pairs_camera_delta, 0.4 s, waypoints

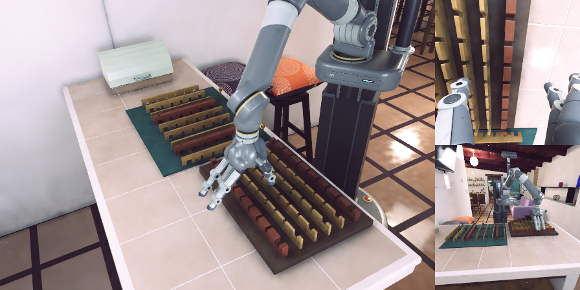R 79 125 1015, 1 83 56, -89 26 -36, 152, tips 0 -91 176, 30 121 160, 0 90 178, -30 119 162. Base. Camera 794, -6 -81 -58

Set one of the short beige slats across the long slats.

position x=-5 y=-9 z=+14 rotation rx=-0.1 ry=+3.6 rz=+3.6 grip=-19 thumb thumb_x=+0 thumb_y=+13 thumb_z=+0 index index_x=+0 index_y=+4 index_z=-3 middle middle_x=+0 middle_y=-15 middle_z=+0 ring ring_x=+0 ring_y=+5 ring_z=-4 | base forward=+0 left=+0 turn_left=+0.0
